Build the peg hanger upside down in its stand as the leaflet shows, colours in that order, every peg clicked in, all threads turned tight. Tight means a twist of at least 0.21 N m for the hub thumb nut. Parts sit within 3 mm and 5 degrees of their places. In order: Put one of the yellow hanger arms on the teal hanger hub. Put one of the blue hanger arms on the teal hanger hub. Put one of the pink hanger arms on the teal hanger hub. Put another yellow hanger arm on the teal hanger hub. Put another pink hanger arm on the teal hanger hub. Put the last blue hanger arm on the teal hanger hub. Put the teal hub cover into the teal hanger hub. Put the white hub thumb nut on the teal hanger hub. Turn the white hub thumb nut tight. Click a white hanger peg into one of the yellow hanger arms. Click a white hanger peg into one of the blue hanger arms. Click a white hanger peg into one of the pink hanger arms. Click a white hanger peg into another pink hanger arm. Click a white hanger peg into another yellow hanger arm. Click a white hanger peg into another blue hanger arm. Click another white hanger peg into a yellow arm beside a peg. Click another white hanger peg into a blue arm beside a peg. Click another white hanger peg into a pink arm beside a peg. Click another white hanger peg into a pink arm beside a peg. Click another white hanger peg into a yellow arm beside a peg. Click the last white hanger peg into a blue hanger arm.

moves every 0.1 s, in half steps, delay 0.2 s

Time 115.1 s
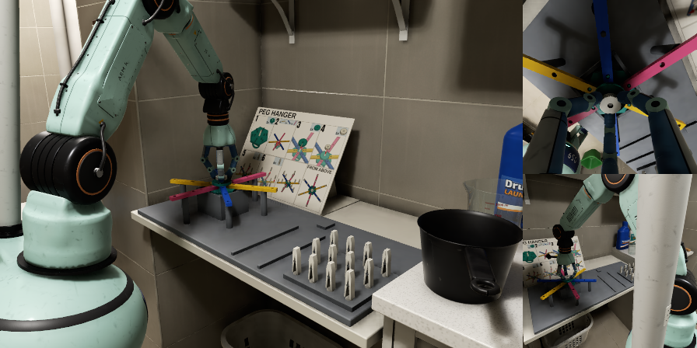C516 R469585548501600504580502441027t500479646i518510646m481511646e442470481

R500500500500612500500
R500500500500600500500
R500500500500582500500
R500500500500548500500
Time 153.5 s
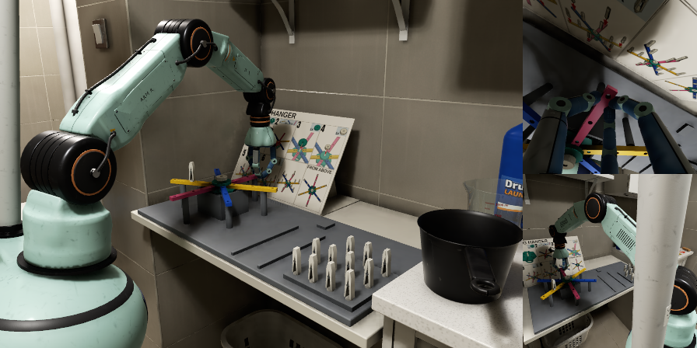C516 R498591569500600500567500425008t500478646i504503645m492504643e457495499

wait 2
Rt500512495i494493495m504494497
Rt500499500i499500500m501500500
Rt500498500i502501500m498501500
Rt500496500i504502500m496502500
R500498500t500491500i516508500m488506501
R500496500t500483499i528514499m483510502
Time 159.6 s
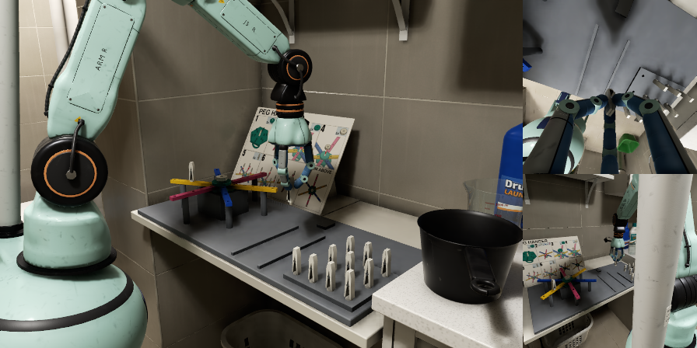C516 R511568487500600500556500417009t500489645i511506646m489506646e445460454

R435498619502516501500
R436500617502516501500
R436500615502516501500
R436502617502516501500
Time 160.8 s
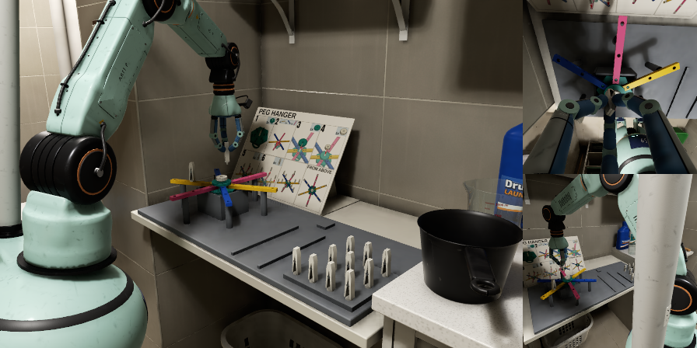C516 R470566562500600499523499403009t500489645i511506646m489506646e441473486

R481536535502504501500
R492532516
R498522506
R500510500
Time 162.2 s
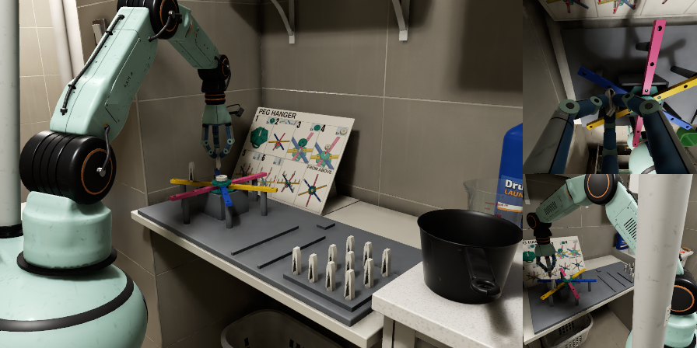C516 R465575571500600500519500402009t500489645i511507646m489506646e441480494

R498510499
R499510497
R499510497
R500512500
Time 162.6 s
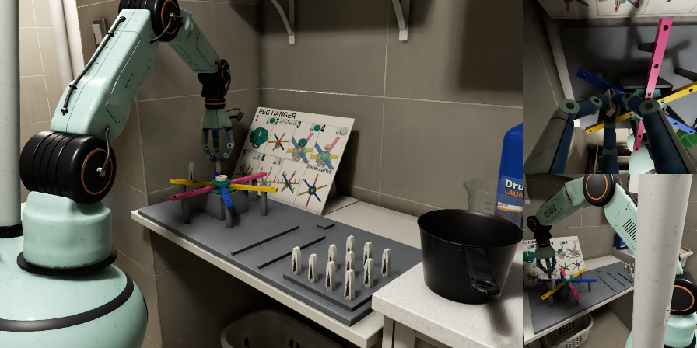C516 R465578571500600500520500402009t500489645i511507646m489506646e441481495

R499514502
R499516502
R500518500
R500516500
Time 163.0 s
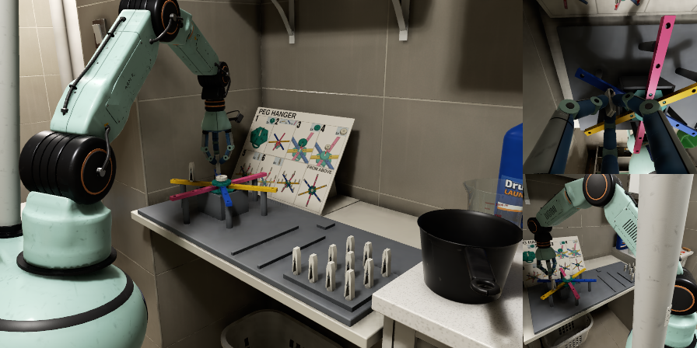C516 R465579571500600500520500402008t500489645i511507646m489507646e441481496

Rm520491488
hold
R500506500
R500502500
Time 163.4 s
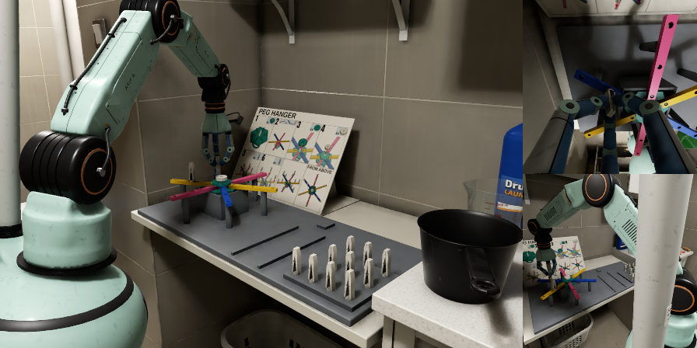C516 R465580571500600500520500402008t500489645i511507646m489507646e441481496

hold
R500502500
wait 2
R500500500t500506497i489495495m511495495
Rt500499500i499500500m501500500
Rt500498500i502501500m498501500
R500498500t500496500i503502500m497502500
R500490500t500489500i509505499m491505499
R501480498t500479500i519511499m481511499
R501470496t500482501i515509500m485509500
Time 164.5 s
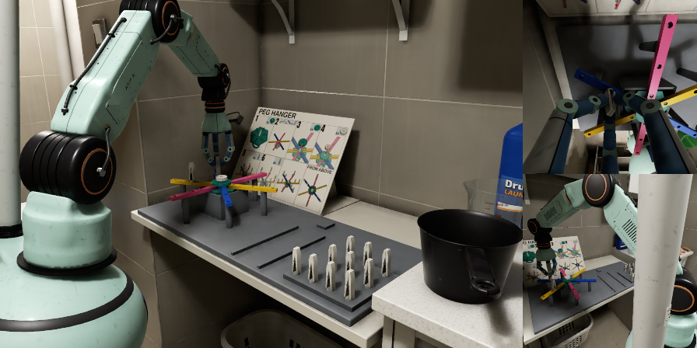C516 R465580571500600500520500402015t500486645i514508646m486508646e441481495

R503464491i510506501
R512460473500496500500m497502501
R520464452500492500500
R532478424500490500500
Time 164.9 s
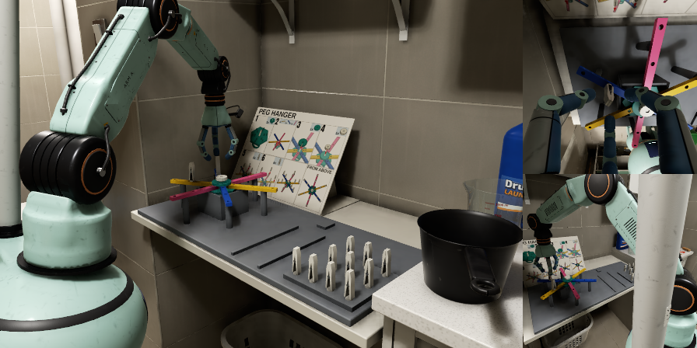C516 R465573569500600500520500402051t500467646i529517646m471517646e440477491

R543492401500488500500
R548498388500486500500
R550500382498486499500i500499500
R550500380498486499500
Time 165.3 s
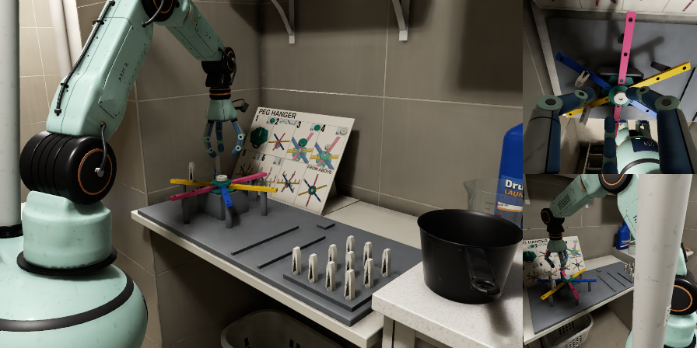C516 R473569551500600501528501404052t500466646i530518647m470517647e441468477

R550500380497486501500
R550500380497484501500
R550500382498484499500
R550500380498486499500
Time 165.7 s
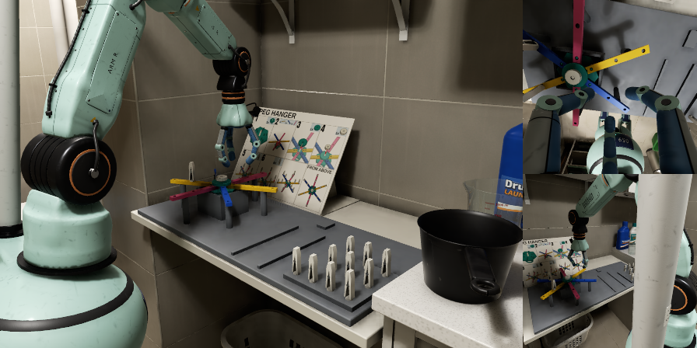C516 R484569525500600501539501408052t500466646i530517647m470517647e440461463

R549498384498486499500
R552500383498486499500
R552500383498486499500
R552500381498484499500
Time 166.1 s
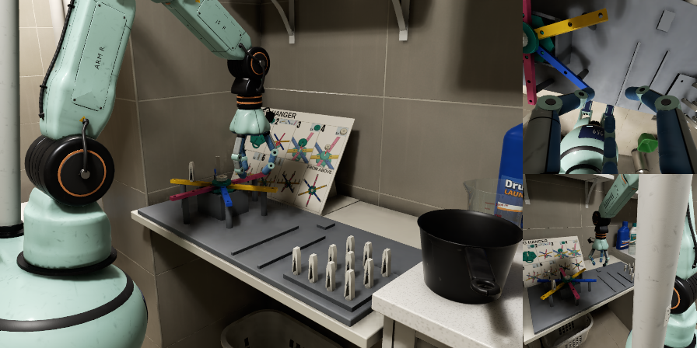C516 R494569499500600501549501413052t500466646i530517647m470517647e438457453

R552502383498484499500
R552512383498486499500
R552526383498486499500
R544552397498486499500
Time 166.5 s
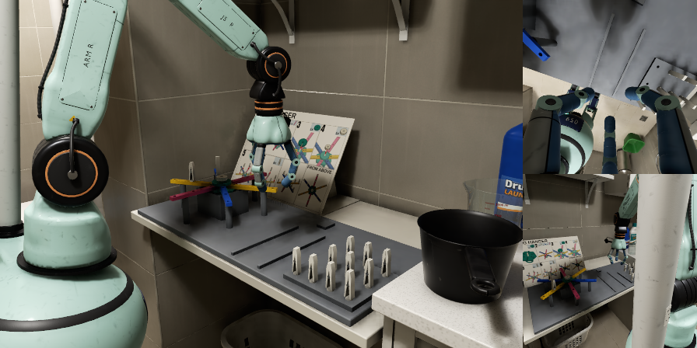C516 R505569473499600501558501419052t500466646i530517647m470517647e440457448

R538574414496490499500
R526576439496492499500
R518564464
R508544484
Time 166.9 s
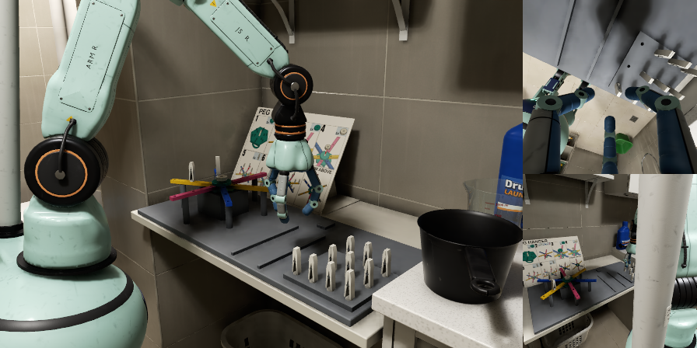C516 R514581452499600501565501424052t500466646i530517647m470517647e452461446

R502526494
R500512500
hold
hold
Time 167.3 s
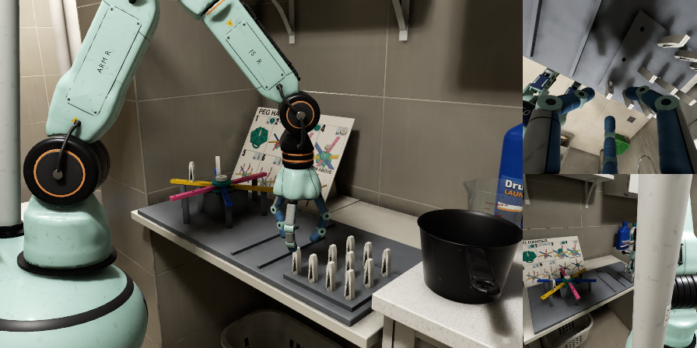C516 R515590449499600500566500425052t500466646i530517647m470517647e457463446

hold
hold
R500518500500498500500t500511500i489494500m511494500
R502534501
R502538501500498500500t500511500i489494500m511494500
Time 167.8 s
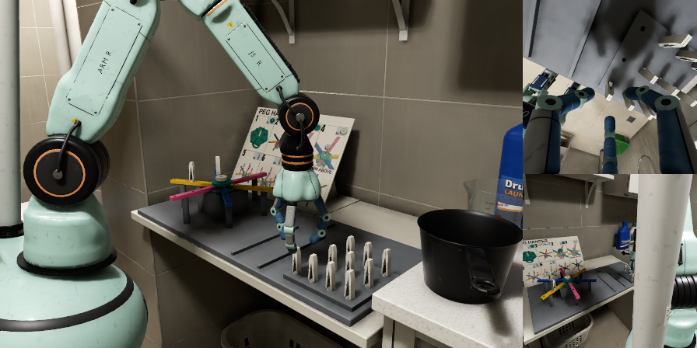C516 R516591449500600500567500426049t500468646i528516647m472516647e458464447

R500530500t500512500i489494499m511493499
R498518499t500511501i490494500m510494500
R498510499t500502499i496498498m504497498
Rt500507497i489494495m511494495
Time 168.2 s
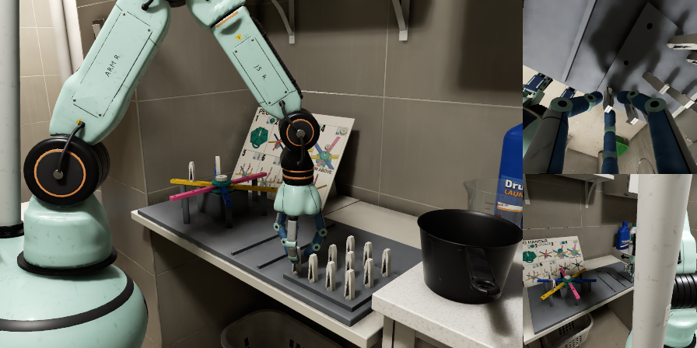C516 R516598449500600500567500426017t500484647i515508647m485508647e463467447

Rt500504498i496498498m504498498
Rt500510497i489494495m511494495
Rt500515494i483491490m517491490
R500498500t500516492i480489487m520489487
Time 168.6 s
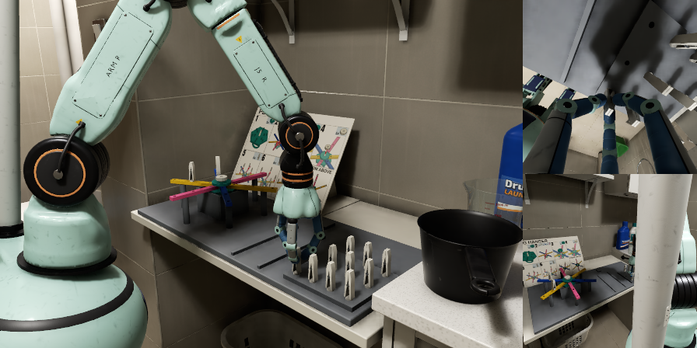C516 R516598449500600500567500426011t500486646i512507646m488507646e463467447

R500490500m520489487
R499480502i480489487
R497470514500496500500
R493458530500488500500
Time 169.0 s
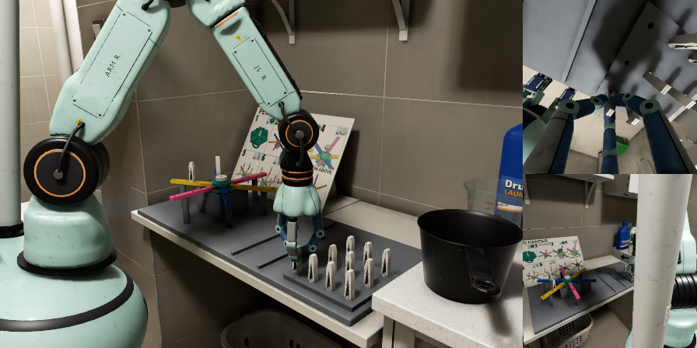C516 R516596449500600500567500426009t500488646i511506645m489506646e461466447

R487430559500476500500
R479404586500466500500
R473398609500458500500
R469410625501452503500
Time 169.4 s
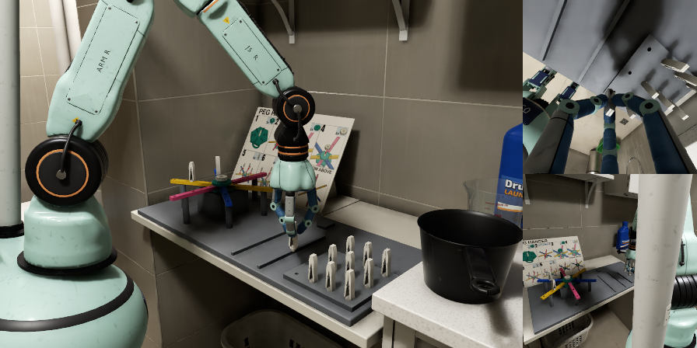C516 R513581461501600500579499438009t500488646i511506645m489506646e449460449

R469440631501450503500
R468470633502448501500
R468490633501448503500
R468498633501448503500i480490487m520490487
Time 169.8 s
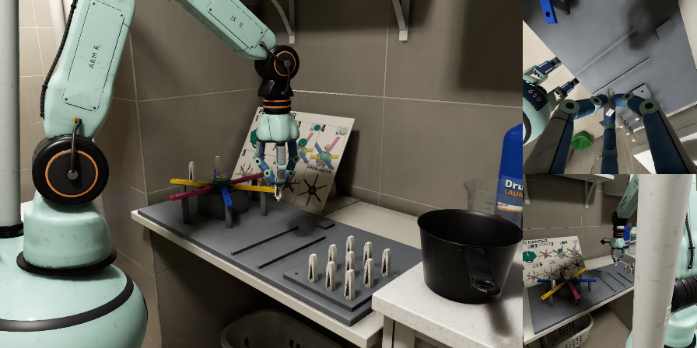C516 R506568489501600499596499471009t500488646i511506645m489506646e442458453

R468500633502448501500
R467502635504448501500
R467502637504448501500
R467502635502448501500
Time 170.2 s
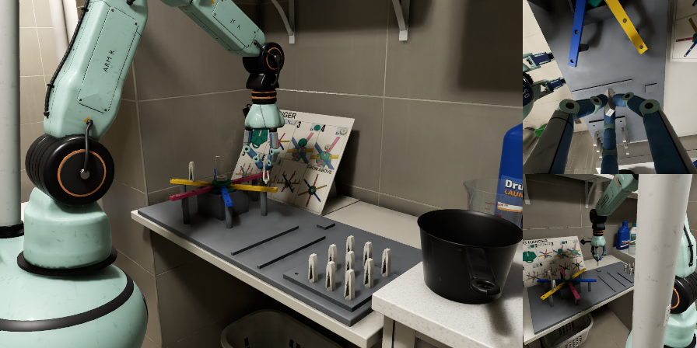C516 R499567517500600499600500510009t500488646i511506645m489506646e445463464

R468502635502448501500
R467504631502450501500
R471506619502454501500
R476508600502460501500i479491487m521491487
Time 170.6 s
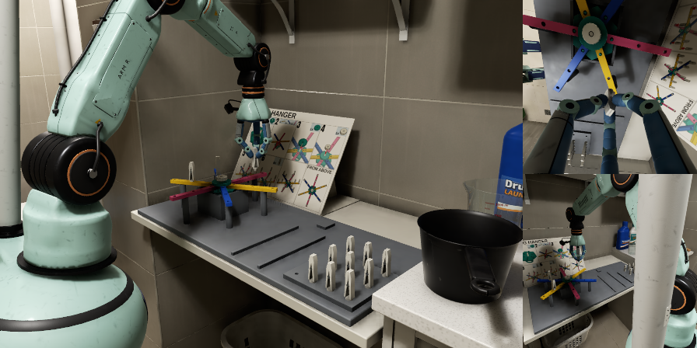C516 R492567546500600499589500546009t500488646i511506645m489506646e448472479

R483522570502472501500
R489534541502484501500
R495530519
R500520506502498501500
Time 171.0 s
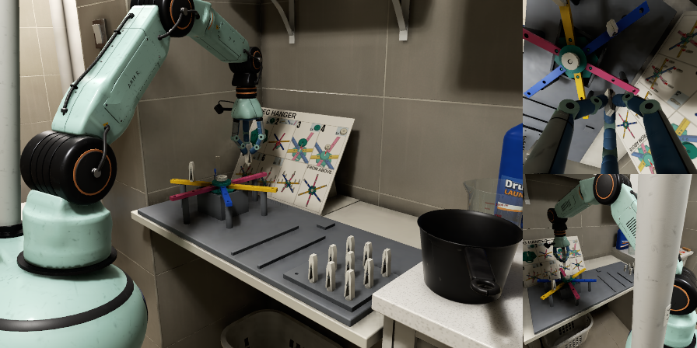C516 R488571562500600499576501565009t500489646i511507645m489506646e449481490

hold
hold
R501500498
hold
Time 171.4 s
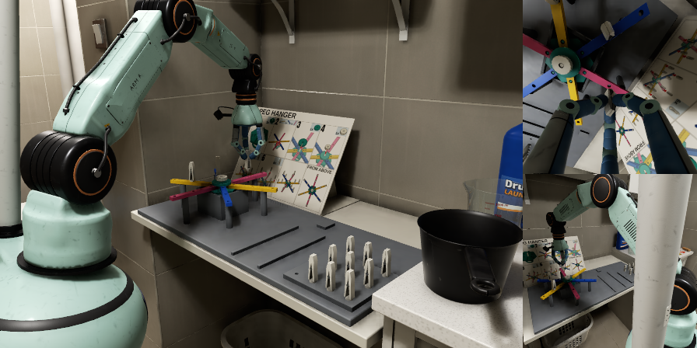C516 R488574563500600500576500565009t500489646i511507645m489506646e450482491

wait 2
R498508499
R496514499
R496516499
R498512499
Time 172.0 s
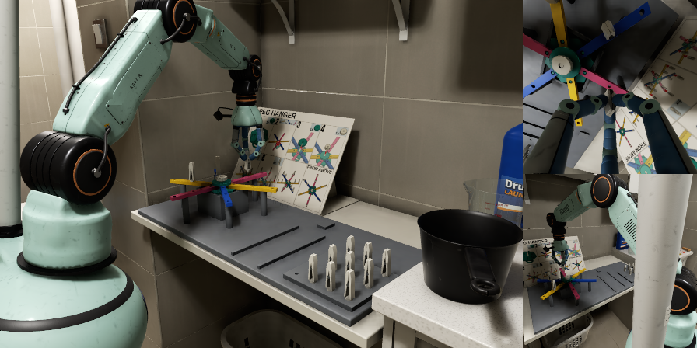C516 R487575563500600500576500565009t500489646i511507645m489506646e450482492

R501510498
R503510499
R502510501i479492487m522492487
R500512500
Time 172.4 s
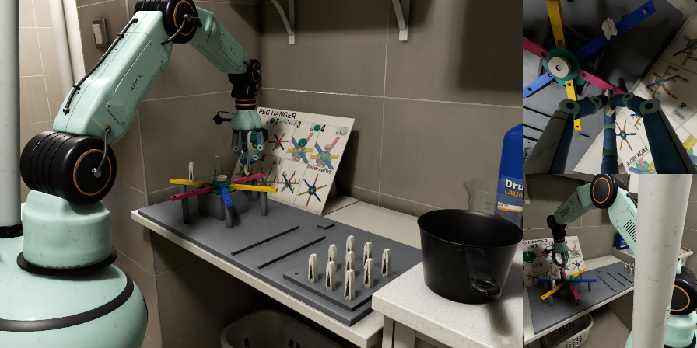C516 R487578563500600500576500565009t500489646i511507645m489506646e450482492

R500514500
R500516500i479492488m521492488
R498518499
R498516499t500512494
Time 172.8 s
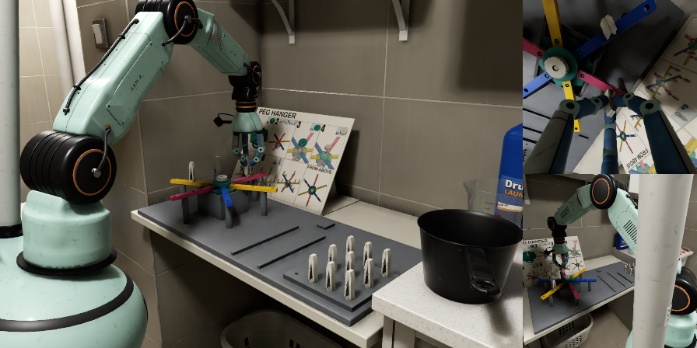C516 R488579563500600500576500565008t500490645i511507646m489507646e450483492

hold
hold
R501506498
R501502498
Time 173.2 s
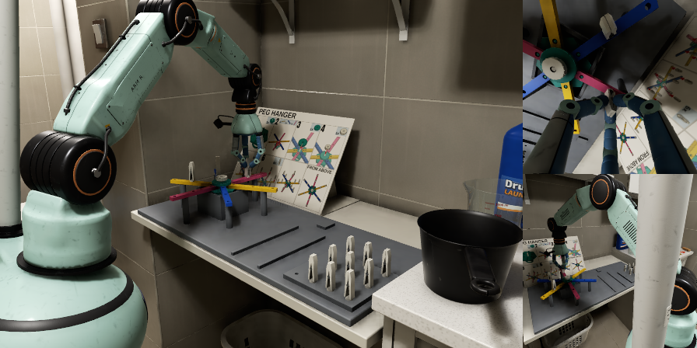C516 R487580563500600500576500565009t500490645i511508646m489507646e451483493

R500502500
R500502500m522491486
Ri478491487
hold
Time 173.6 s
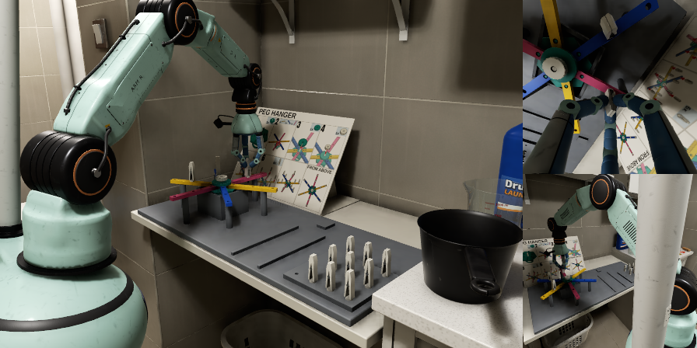C516 R487580563500600500576500565009t500490645i511508646m489507646e451483493

Rt500509496i483494491m517493491
R500500500t500503498i494498497m506498497
Rt500499500i501500500m499501500
Rt500497500i503502500m497502500
R500498500t500495500i504502500m496502500
R500490500t500481500i515509500m485508500
R500480500t500479501i518510500m483509500
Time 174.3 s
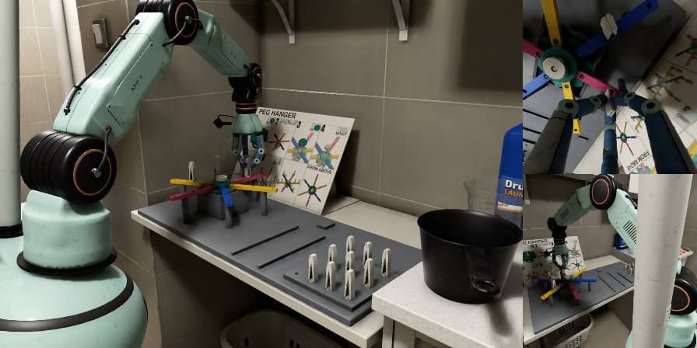C516 R487580563500600500576500565015t500486646i514509646m486509646e450483492

R501470496t500484500i513507500m487507500
R505464491t500493500
R515460476500496500500
R527464455500492500500
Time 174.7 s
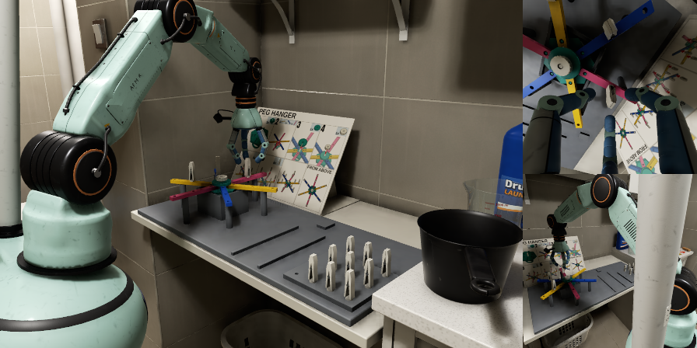C516 R488573561500600500575500566052t500466646i529517646m471517646e450481490

R541478430500488500500
R553492409500486500500
R559500396500484500500
R564500389500484500500
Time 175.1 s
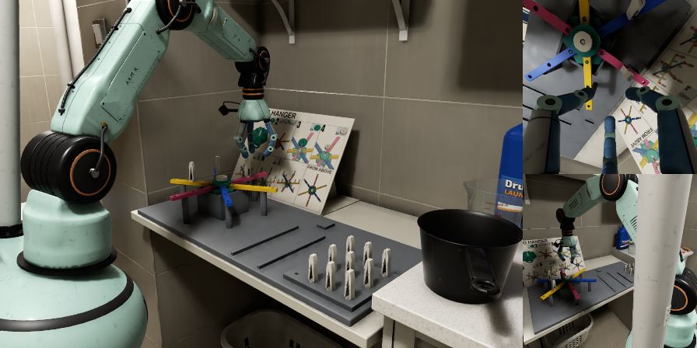C516 R496569548500600500570500571052t500466646i529517646m471517646e451474481

R562500389498484499500
R562500389498484499500
R563500391498482499500
R565500387498482499500
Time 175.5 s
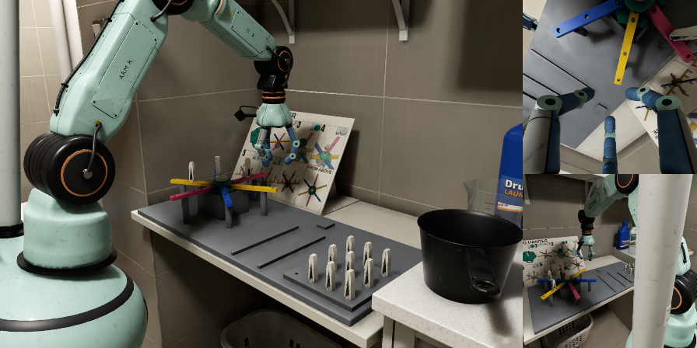C516 R510569524500600501561500579052t500466646i529517646m471517646e453469470

R565500387498484499500
R562500389498484499500
R564500389498482499500
R564502389498482499500
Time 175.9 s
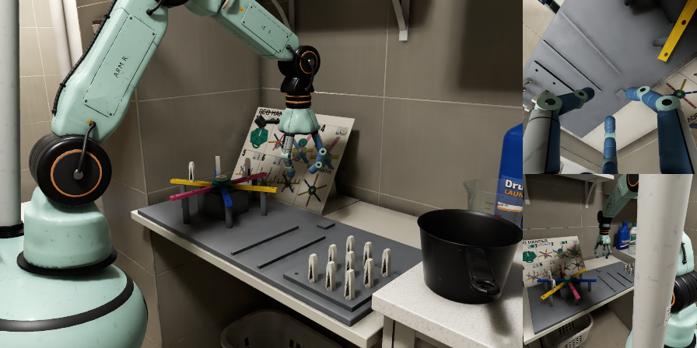C516 R524569499500600501550500587052t500466646i529517646m471517646e457467461

R563512391500484500500
R563526393500484500500
R556552405498486499500
R547574419499488497500
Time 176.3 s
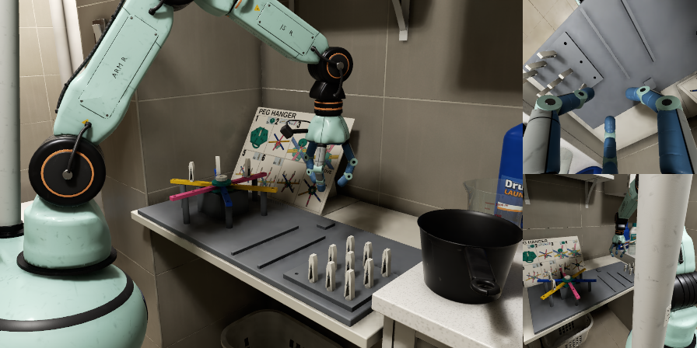C516 R537572475499600501538499592052t500466646i529517646m471517646e464469454

R531576445499492497500
R518564468498494499500
R507544486
R503526497
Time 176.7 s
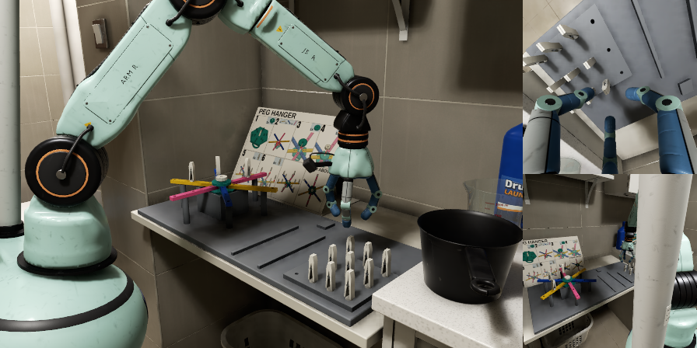C516 R545587462499600501531500595052t500466646i529517646m471517646e474476451

R500512500
hold
hold
hold
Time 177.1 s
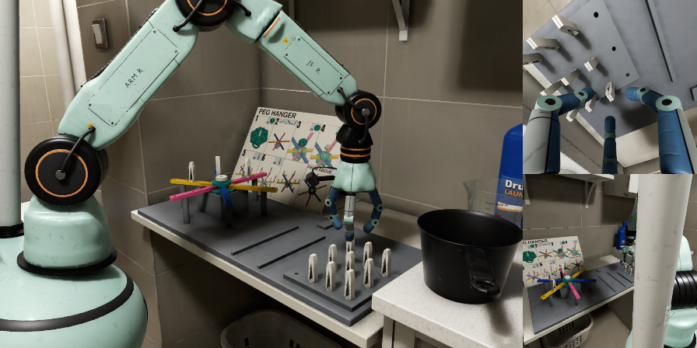C516 R545590461499600500531500595052t500466646i529517646m471517646e476477451

hold
R499518502t500511500i491494500m510494500
R499534502500498500500
R499536502t500511500i490494500m510494500
R499528502t500511500i490494500m510494500
R498518499t500511500i490494500m510494500
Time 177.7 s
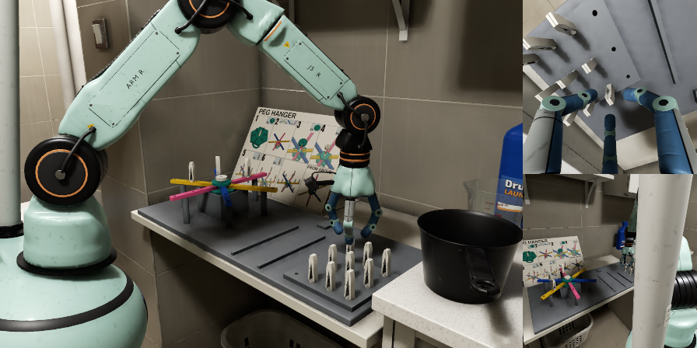C516 R545595461499600500530500595035t500475646i523513646m478513647e478479452

R500510500t500506500i495497500m505497500
Rt500504498i493496497m507496497
Rt500509496i487493493m513492493
Rt500515492i481489488m519489488
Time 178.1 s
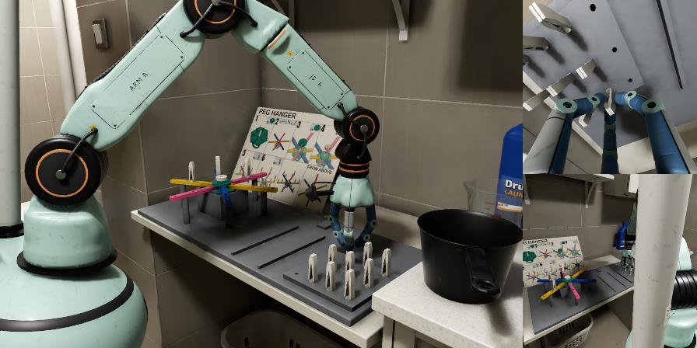C516 R545598462499600500530500595014t500485646i513508646m487508646e479480452

Rt500513494i486492492m515491491
R500498500t500509495i490494494m511492493
R500490500
R497480501
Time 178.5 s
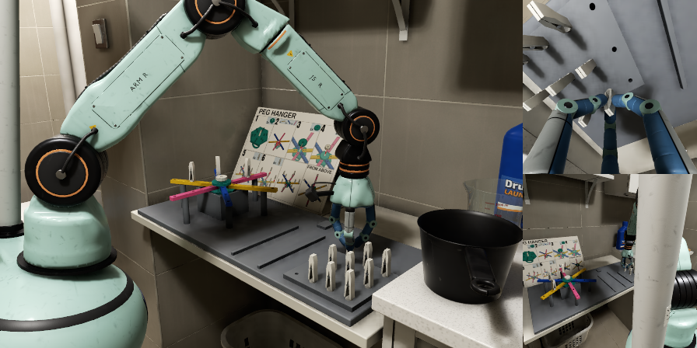C516 R545598462499600500530500595009t500487645i510506645m489507645e479480452

R488470509500494500500t500509496i493496496
R476458519500488500500
R453428536500478500500
R429404553500466500500m510490493
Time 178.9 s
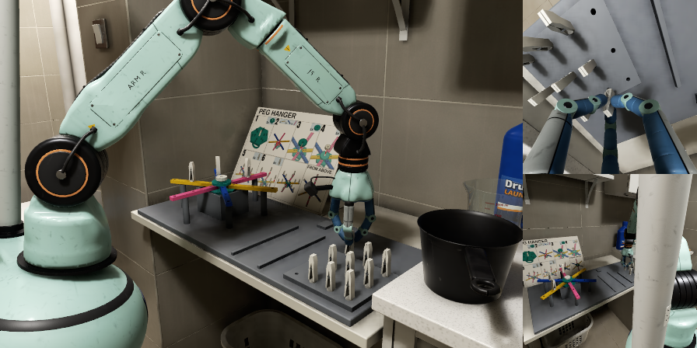C516 R543593463500600500527500596008t500487645i509505644m490507645e474476452

R409398569500456500500t500510495i492495496m511489493
R397410577499452502500t500512494i490494494m513488491
R391438582499448502500t500514493i488493493m515487490
R391470582501448503500t500514492i487493492m515487489
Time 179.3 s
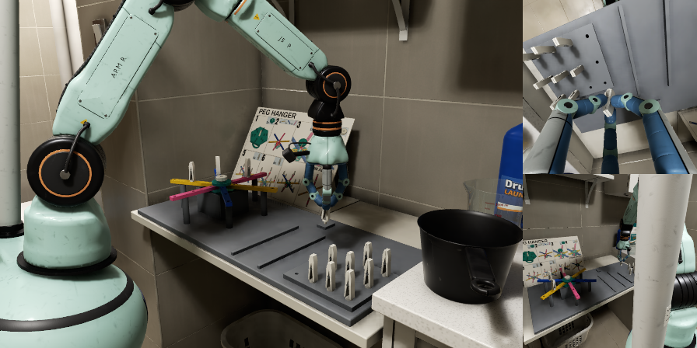C516 R527573475501600500501500600008t500487645i509505644m489507645e454463453

R391490582501448503500
R391498582499448502500t500514492m515486489
R391500582501448503500
R389502583501448503500
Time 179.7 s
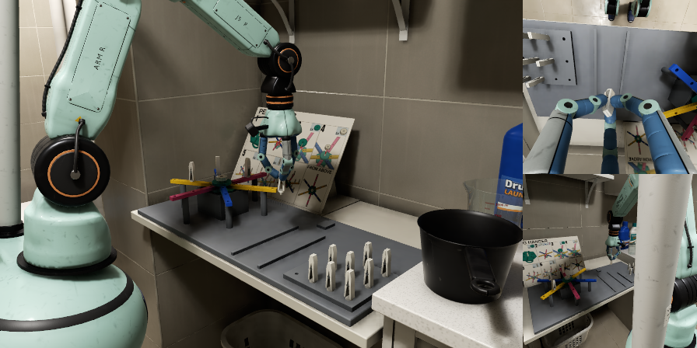C516 R504567493501600499463501593007t500487645i508504644m489507645e440458454

R391502582501448503500
R391500582501448503500
R391500583501448503500
R394502580501450503500i489493493m515485489
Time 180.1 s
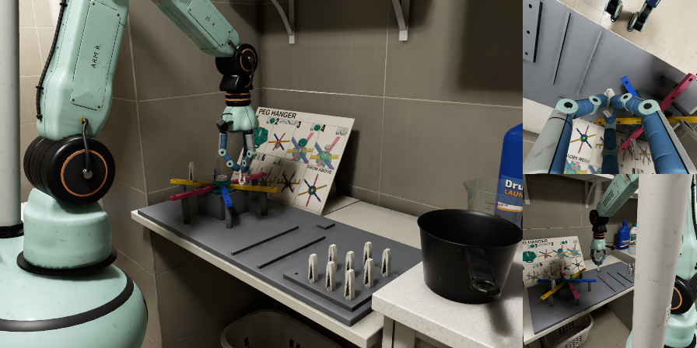C516 R480567511501600499430501572007t500487645i508504644m489507645e434457455

R404504571501454503500
R417508563501460503500
R443520545501472503500
R464532527501484503500
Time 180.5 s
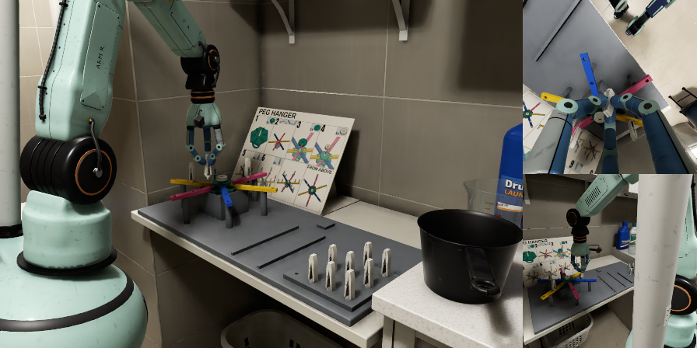C516 R458568527501600499410501543007t500487645i508504644m489506645e432458461

R483530513502492501500t500513493i492495495m511486490
R495520502t500511494i494497497m510487492
R500510500502500501500i496497498m509488493
hold
